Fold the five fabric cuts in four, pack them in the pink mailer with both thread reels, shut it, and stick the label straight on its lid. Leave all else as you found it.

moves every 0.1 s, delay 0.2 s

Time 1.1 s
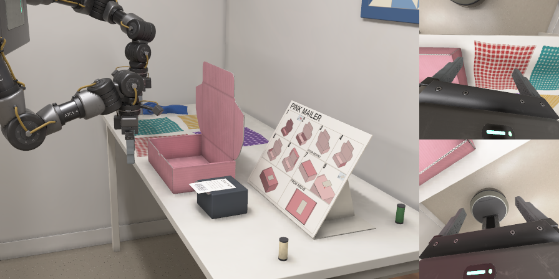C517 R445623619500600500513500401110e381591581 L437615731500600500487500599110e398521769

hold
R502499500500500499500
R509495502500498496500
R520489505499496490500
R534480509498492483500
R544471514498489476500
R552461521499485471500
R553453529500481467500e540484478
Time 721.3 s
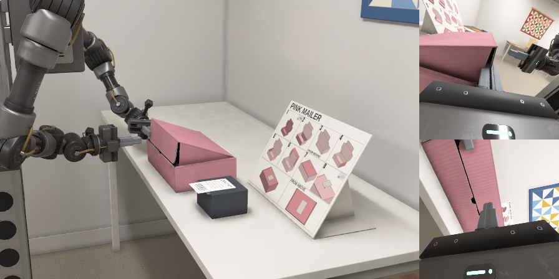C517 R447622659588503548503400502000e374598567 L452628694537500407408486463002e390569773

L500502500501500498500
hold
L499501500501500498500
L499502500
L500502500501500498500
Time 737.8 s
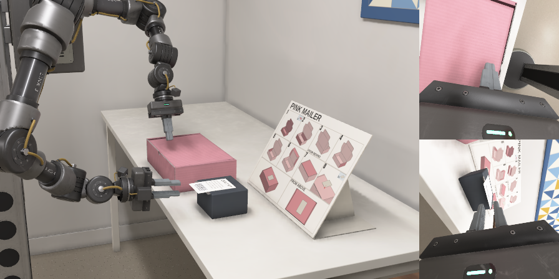C517 R483635588594508533508400503020e391588526 L471625671516591462407500462000e447528749

R508503503501499497500 L513495508502500501500
R509503503501499496500 L515494509502500501500e504486497
R509503503501499496500 L516494509502500501500e504488496
R509502503501499497500 L516494509502500501500e504490495
R509501503 L515494508502501501500
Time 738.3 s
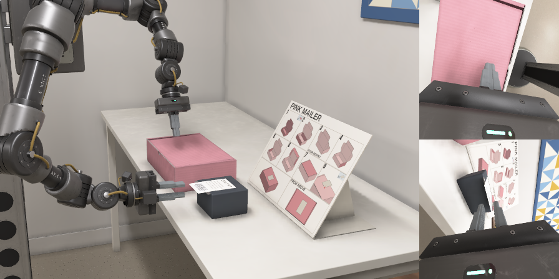C517 R486637589594503534502400501020e394590529 L477622674515592464407500462000e449523747

R508500503 L515493509502501501500
R509500503 L515494509502500501500
R509500503 L515494509503500501500
R509500504 L516494509
R509500504 L516493508502500501500
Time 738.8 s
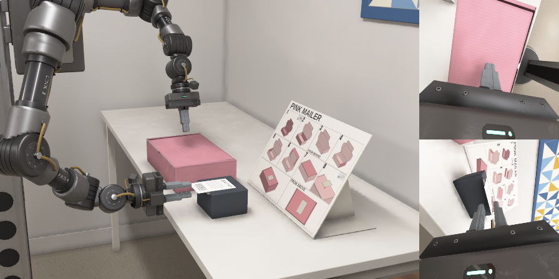C517 R491637591594501535501400501020e397592531 L485620679513594468407500463000e450519746

R509500504 L514494508502500501500
R507500503 L512495507502500500500
R506500502 L510496506502500500500
R504500501 L507497504
R503500501 L505498503
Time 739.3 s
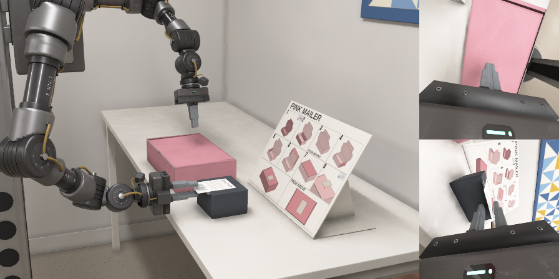C517 R495637593594501535501400501020e400593532 L491617682512595471407500463000e452516743

hold
hold
hold
R499500500500500500495
hold
R500500500
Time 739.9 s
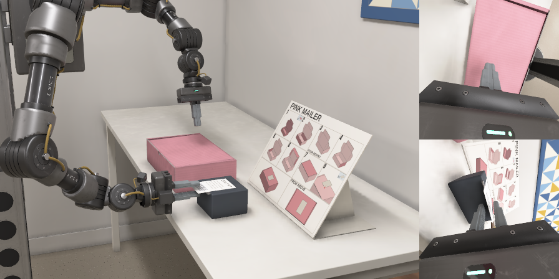C517 R496637593594501535501400501020e400593533 L493616683512595471407500463000e452515743

R500500500500500500495
hold
R500500500500500500497
hold
R500500500500500500497
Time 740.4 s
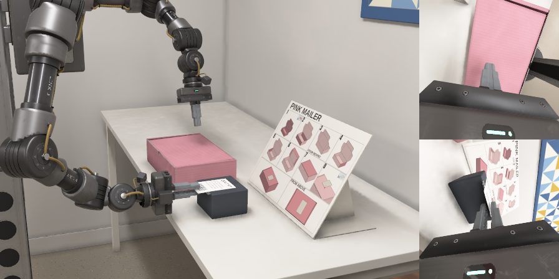C517 R495637593594501535501400501004e400593533 L493616683512595471407500463000e452515743

hold
hold
hold
hold
hold
hold
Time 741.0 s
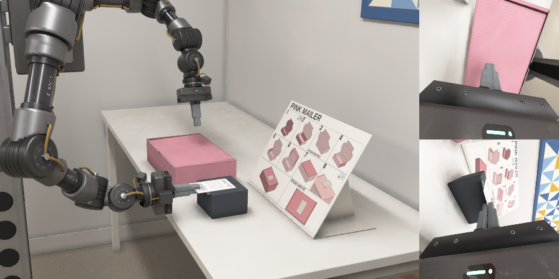C517 R496637593594501535501400500000e400593533 L493616683512595471407500463000e452515743

hold
R499500500
R498500500
R497499500
R495498499
R494496498 L499499500
R494495498
R496495498
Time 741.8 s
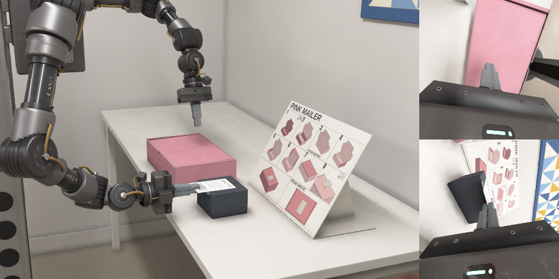C517 R495636593594502535501400501000e399593532 L493616683512595471407500463000e452515743

R496496499
R496495499
R496495499
R497495499
R497494499
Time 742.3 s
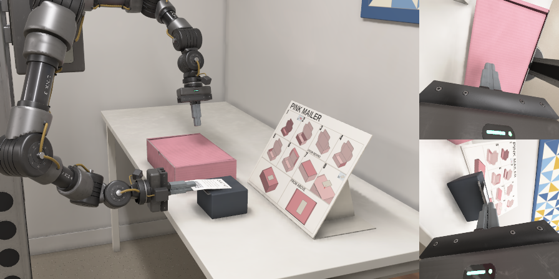C517 R492634592594502535501400501000e398591530 L493616683512595471407500463000e452515743

R497494499
R498494499
R498494499
R498494499
R498494500
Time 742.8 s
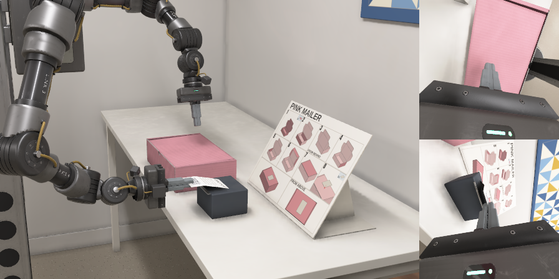C517 R491631591594501535501400501000e397590528 L493616683512595471407500463000e452515743

R499494500
R499495500
hold
R500498500
hold
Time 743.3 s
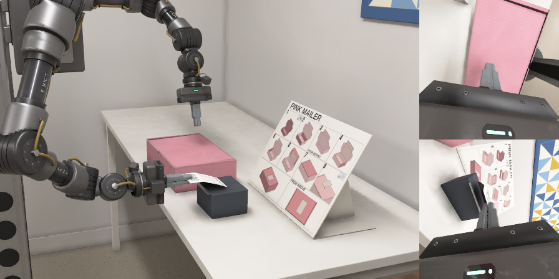C517 R490628591594501535501400501000e396589526 L493616683512595471407500463000e452515743

hold
hold
R500498500
R499496501
R499492502
R499489503500499501500
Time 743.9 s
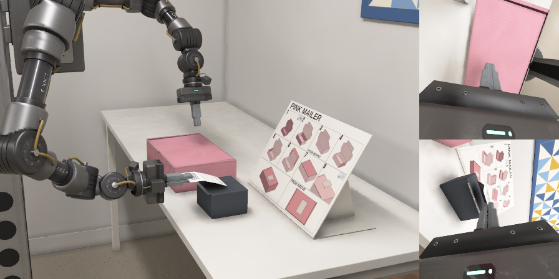C517 R490627591594501535501400501000e396589526 L493616683512595471407500463000e452515743

R499486505
R499486508
R498487513500500501500
R497488519
R496490527500500501500
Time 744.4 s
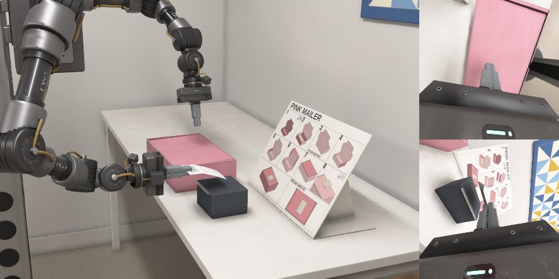C517 R490622594593503536502400501000e396587524 L493616683512595471407500463000e452515743

R495491533
R494494535500499501500e499513520
R493496535499499502500e499514522
R493498534e498513523
R493499533
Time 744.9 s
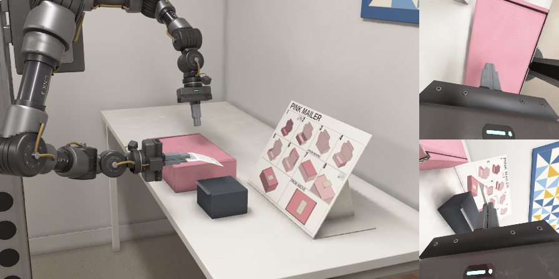C517 R488618608593504536504400501000e395593533 L493616683512595471407500463000e452515743

R493499533500500501500
R493500533499499502500
R493500533499499502500
R493500533
R493500534500500502500
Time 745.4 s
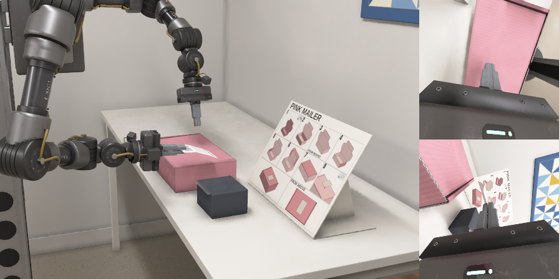C517 R484617625593507537507400503000e393599547 L493616683512595471407500463000e452515743

R493500534
R493500534499499501500
R494500533499499501500
R495501532
R495501533500500502500
